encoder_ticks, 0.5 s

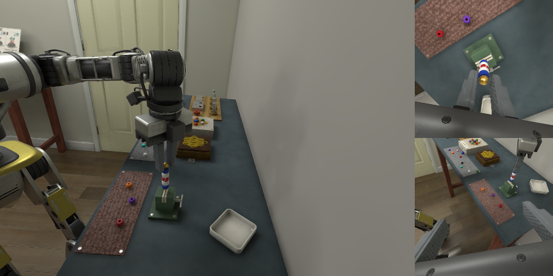R joints 54 63 -15 114 -56 84 -45, 376 -191 272, 15 84 -52, 96 -1 27, 110. L joints 99 15 -83 57 -88 102 -157, 559 102 145, 0 0 -100, 34 94 0, 20. Torso joints 394. Camera 789 -239 442, -32 81 -48, 91 41 9
2658,2760,1881,3342,1407,3003,1535,110,3170,2214,1099,2692,1050,3208,262,20,394

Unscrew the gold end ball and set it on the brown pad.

2658,2760,1881,3342,1407,3003,1535,110,3170,2214,1099,2692,1050,3207,259,10,394
